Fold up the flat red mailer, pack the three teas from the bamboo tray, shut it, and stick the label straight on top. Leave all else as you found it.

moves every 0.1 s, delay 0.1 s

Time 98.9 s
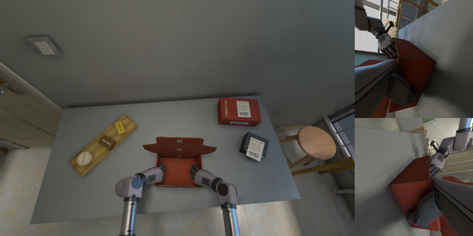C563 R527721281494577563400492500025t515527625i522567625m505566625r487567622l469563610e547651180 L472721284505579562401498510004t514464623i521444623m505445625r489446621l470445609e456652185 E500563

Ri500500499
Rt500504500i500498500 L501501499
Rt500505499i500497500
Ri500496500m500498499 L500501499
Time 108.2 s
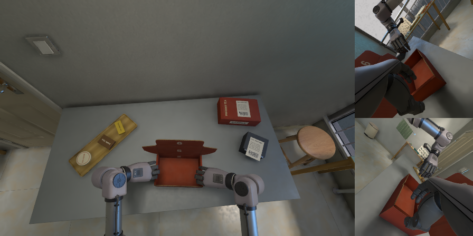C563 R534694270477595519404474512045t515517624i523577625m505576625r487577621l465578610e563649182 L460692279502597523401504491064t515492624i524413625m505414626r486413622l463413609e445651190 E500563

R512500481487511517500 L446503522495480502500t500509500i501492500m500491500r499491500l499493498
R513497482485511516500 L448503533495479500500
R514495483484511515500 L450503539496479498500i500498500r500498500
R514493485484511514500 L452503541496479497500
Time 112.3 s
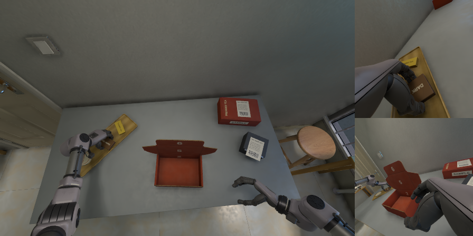C563 R564677257415550485483500599045t515517624i523577625m505576625r487577621l465578610e633600186 L396721326500600500451500413056t515491624i523420625m505420626r486420622l465420611e411641238 E500563

Lt501490500i500502500r500501500l500502498
Lt501483498i500504499m500501499l501505498
Lt501483498i500506499m500503499r500501500
Lt500484498i499508499m500505499l501503500
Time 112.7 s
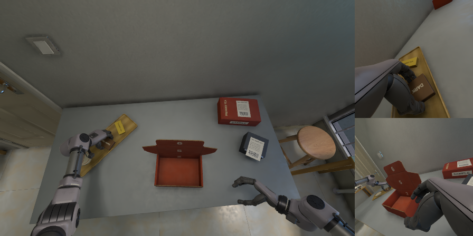C563 R564677257415550485483500599045t515517624i523577625m505576625r487577621l465578610e633600186 L396721326500600500451500413054t515488624i524419625m505419625r486419622l466423609e411641238 E500563

L500499500i499510500m500506499
L500492500
L500484500i499509499
L500472500
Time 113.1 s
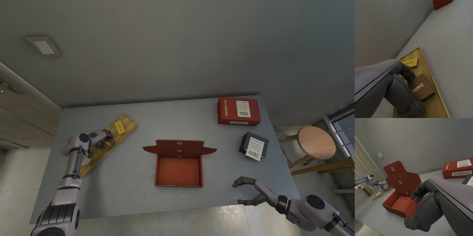C563 R564677257415550485483500599045t515517624i523577625m505576625r487577621l465578610e633600186 L396717326500600500451500413054t515488624i523420626m505419625r486419622l466425610e410641236 E500563

L500463499
L502458497500499500500
L506459493
L516470482500498500500
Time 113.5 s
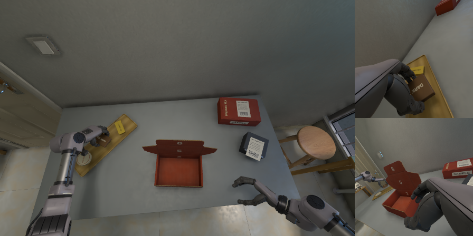C563 R564677257415550485483500599045t515517624i523577625m505576625r487577621l465578610e633600186 L397701325500600500452500413054t515489624i523420625m505419625r486419622l466425610e404641227 E500563

L525482471500497500500
L534493462499497499500
L537498459500496499500
L538500459500496499500
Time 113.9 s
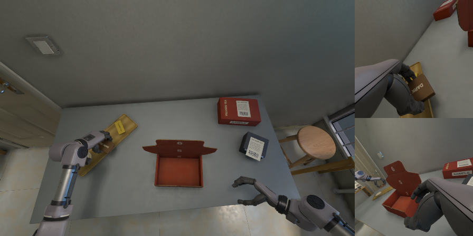C563 R564677257415550485483500599045t515517624i523577625m505576625r487577621l465578610e633600186 L410696310500600500456500410054t515489624i523420625m505419625r486419622l466425610e406644209 E500563

L538501457500496499500
L538501458500496500500
L537500458499496500500
L536500460499496500500
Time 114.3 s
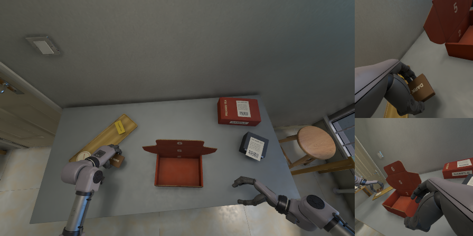C563 R564677257415550485483500599045t515517624i523577625m505576625r487577621l465578610e633600186 L426696292500600500462500408054t515489624i523420625m505419625r486419622l466425610e419647189 E500563

L533500463500496499500
L526501471
L517501481499499500500
L507500492
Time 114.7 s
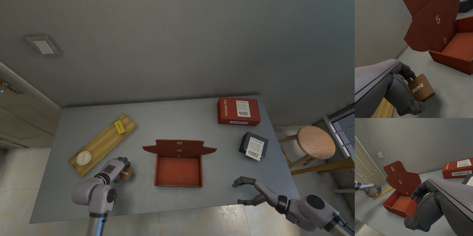C563 R564677257415550485483500599045t515517624i523577625m505576625r487577621l465578610e633600186 L437696279500600500466500406054t515489624i523420625m505419625r486419622l466425610e435647177 E500563

hold
hold
hold
B500500499
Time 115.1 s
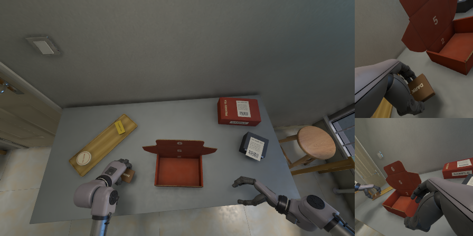C563 R564677257415550485483500599045t515517624i523577625m505576625r487577621l465578610e633600186 L437696279500600500466500406054t515489624i523420625m505419625r486419622l466425610e437647177 E500563

B497501493
B493502480
B488503466
L501500499 B483504452
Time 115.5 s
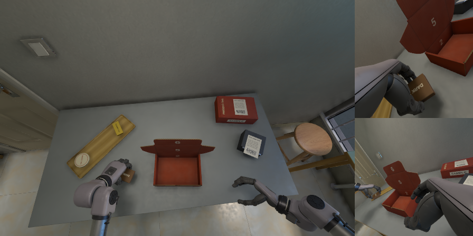C563 R564676253414550488486500599045t515517624i523577625m505576625r487577621l465578610e631598180 L438694279500600500463500407054t515489624i523420625m505419625r486419622l466425610e434645177 E500563

B480505442
B477506433
Lt502485499r500503499 B475507428
B474508426
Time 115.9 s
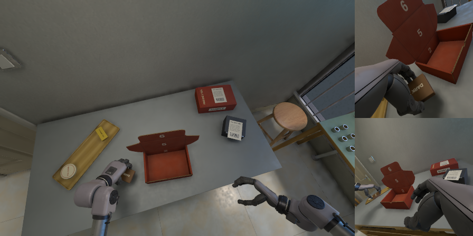C563 R562682247414550490489500599045t515517624i523577625m505576625r487577621l465578610e627604172 L437701276500600499460499408054t515489624i523420625m505420625r486420622l466425610e430652175 E500563

B474508426
B475507430
B477506435
B481505445
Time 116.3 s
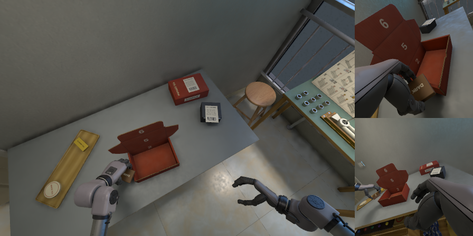C563 R564679249414550488487500599045t515517624i523577625m505576625r487577621l465578610e631601176 L439698275500600499462499407054t516489624i523420625m505420625r486420621l466425610e435649174 E500563

B485504456
L499499501 B489503468
B494502482
hold
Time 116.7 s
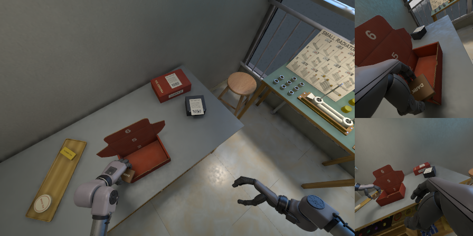C563 R564679255415550486484500599045t515517624i523577625m505576625r487577621l465578610e632601184 L438698278500600499465499406054t516489624i523420625m505420625r486420621l466425610e436649176 E500563

hold
Lt500484498
hold
hold
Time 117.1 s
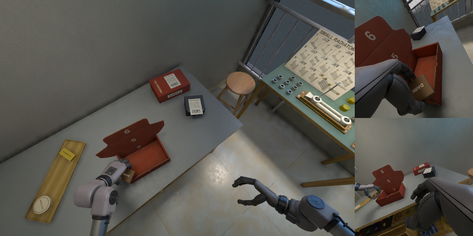C563 R563679256415550485483500599045t515517624i523577625m505576625r487577621l465578610e633601186 L437698278500600500466500406054t515489624i523420625m505420625r486420621l466425610e436649176 E500563

hold
L506499506500504500500
L514497514500510500500
L526495527500518500500
L534494535500525500500
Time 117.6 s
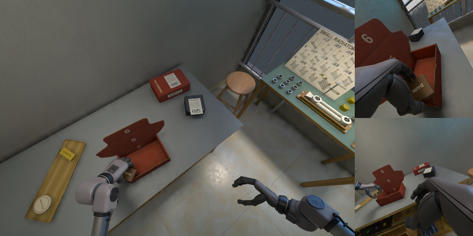C563 R563679256415550485483500599045t515517624i523577625m505576625r487577621l465578610e633601186 L441697282500600500457499410054t515489624i523420625m505420625r486420621l466425610e441652184 E500563

L541493541500529500500
L541493541500530500500
L537498538500527499500
L530506531501522499500
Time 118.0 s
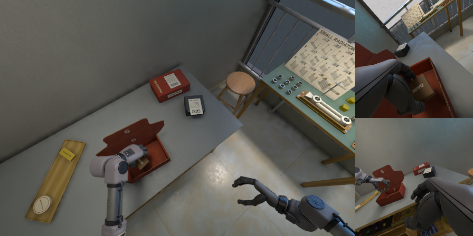C563 R563679256415550485483500599045t515517624i523577625m505576625r487577621l465578610e633601185 L460695300500600500421500439054t515489624i523420625m505420625r486420621l466425610e452655210 E500563

L518521518501514500500
L508535507500506500500
L501542501
L499541500
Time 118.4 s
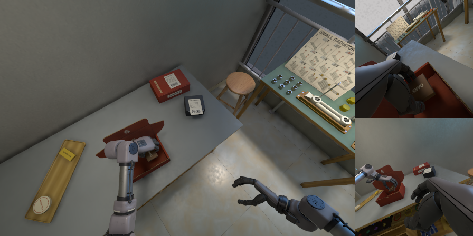C563 R563679256415550485483500599045t515517624i523577625m505576625r487577621l465578610e633601185 L465706305500600500413500450054t515489624i523420625m505420625r486420621l466425610e453654217 E500563

L499535500
L500528500
L500521500
L500514499
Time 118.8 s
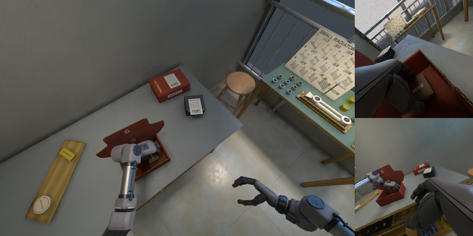C563 R563679256415550485483500599045t515517624i523577625m505576625r487577621l465578610e633601186 L465720305500600500414500450054t515489624i523420625m505420625r486420621l466425610e452654219 E500563

L500508499
hold
hold
hold
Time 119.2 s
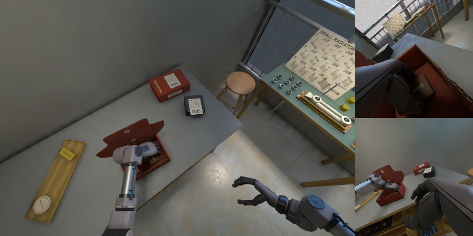C563 R563679256415550485483500599045t515517624i523577625m505576625r487577621l465578610e633601186 L465723305500600500414500450054t515489624i523420625m505420625r486420621l466425610e452654219 E500563

hold
Lt500488499i500506500m500503500r500501500
Lt500496500i500502500m500501500
Lt500501500i500499500m500499500r500499500
Ll500499500
Lt500501500i500499500m500499500r500499500l500498500
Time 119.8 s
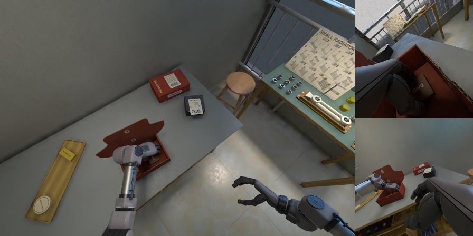C563 R563679256415550485483500599045t515517624i523577625m505576625r487577621l465578610e633601186 L465723305500600500414500450057t515491624i524419625m505419626r486419621l466425610e452654219 E500563

Li500499500m500499500r500499500
Lt500503500i500497500m500497500r500497500l499496500
Lt500505500i501494500m500494500r499494500l499495500
Lt500503500l498492500
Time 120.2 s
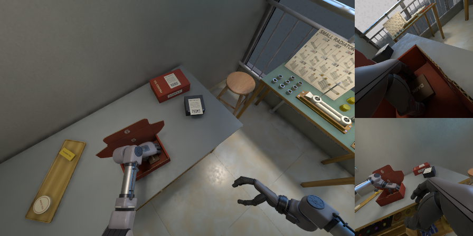C563 R563679256415550485483500599045t515517624i523577625m505576625r487577621l465578610e633601186 L465723305500600500414500450062t515493624i524416625m505416626r486416621l465421610e452654219 E500563

hold
hold
Lt500499500
L499498500l500499500
L498490499
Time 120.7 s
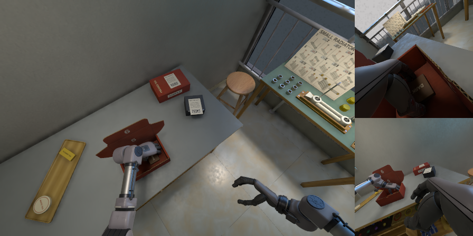C563 R563679256415550485483500599045t515517624i523577625m505576625r487577621l465578610e633601186 L465722305500600500414500450066t515494624i524413625m505412626r486413621l464414610e452654219 E500563

L496479498l500498500
L495466498
L495457498
L495453497
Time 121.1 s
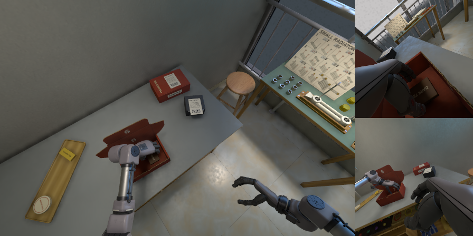C563 R563679256415550485483500599045t515517624i523577625m505576625r487577621l465578610e633601186 L463709304500600501414500450066t515494624i524412625m505412626r486413621l463412610e452655216 E500563

L493455494
L482466487501498501500
L471479479502497502500
L460492470502495502500
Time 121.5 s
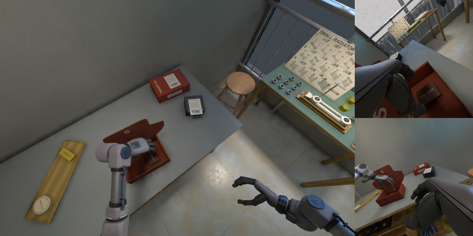C563 R563679256415550485483500599045t515517624i523577625m505576625r487577621l465578610e633601185 L455694299498600502415500447066t515494624i524412625m505412626r486413621l463412610e446655209 E500563

L454499466503494502500
L450503464503494502500
L450503463503494503500
L450503463503494503500
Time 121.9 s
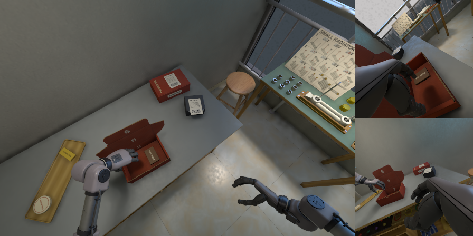C563 R563679256415550485483500599045t515517624i523577625m505576625r487577621l465578610e633601186 L435694284494600506420499440066t515494624i524412625m505412626r486413621l463413610e418649189 E500563

L452502465504494503500
L451502467504494503500
L451502469504494503500
L452502479504494503500
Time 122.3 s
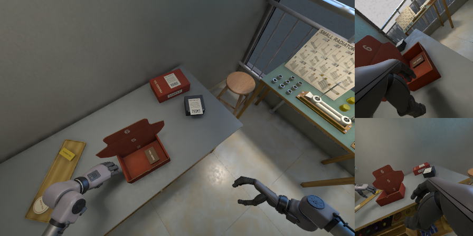C563 R563679256415550485483500599045t515517624i523577625m505576625r487577621l465578610e633601186 L414695270489599511426499433066t515494624i524412625m505412626r486413621l463413610e386623175 E500563

L452502491504494503500
L453502506503494503500
L452502518503494504500
L452502527503494504500
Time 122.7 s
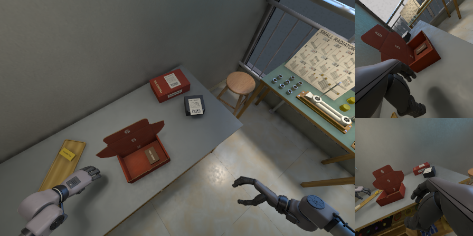C563 R563679256415550485483500599045t515517624i523577625m505576625r487577621l465578610e633601186 L391696273483598514433499426066t515494624i524412625m505412626r486413621l463413610e370605181 E500563

L452502533503494504500
L452502535503494504500
L451502537503494504500
L452502536503494504500
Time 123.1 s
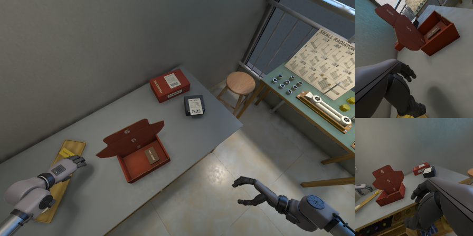C563 R563679256415550485483500599045t515517624i523577625m505576625r487577621l465578610e633601186 L370697288477596517440500420066t515494624i524412625m505412626r486413621l463413610e370609190 E500563

L453502535503494504500
L453502535503494505500
L453503535503494505500
L460509530503495504500
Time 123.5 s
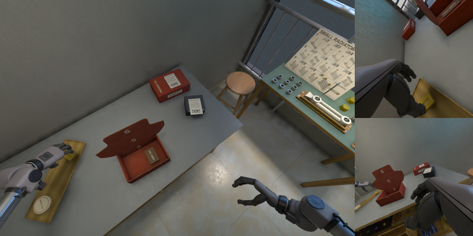C563 R563679256415550485483500599045t515517624i523577625m505576625r487577621l465578610e633601186 L352697301471594518446500416066t515494624i524412625m505412626r486413621l463413610e374619202 E500563

L468516524502495503500
L482525514501497502500
L491532507
L498531503
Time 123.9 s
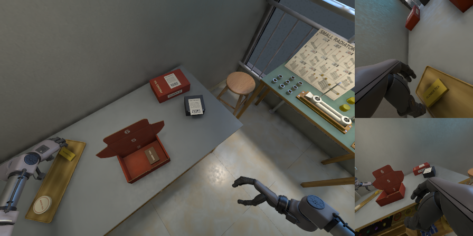C563 R563679256415550485483500599045t515517624i523577625m505576625r487577621l465578610e633601185 L342707308468593519450500413066t515494624i524412625m505412626r486413621l463413610e382628216 E500563

L500524501
L501514500
hold
hold
